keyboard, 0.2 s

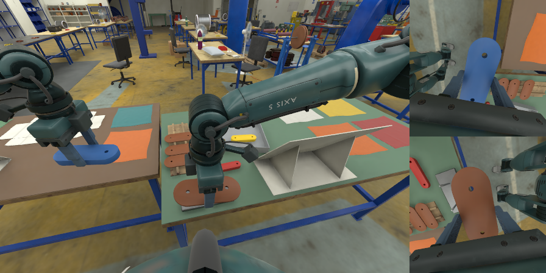R 4 348 215, 0 100 0, 14 0 -99, 71. L -304 289 280, 0 100 1, -4 -1 100, 55. Base. Head 0 40. Camera 1440, 0 64 76, 100 0 0

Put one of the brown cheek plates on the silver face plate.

R> x10 L> x10 B 5 -2 0.1
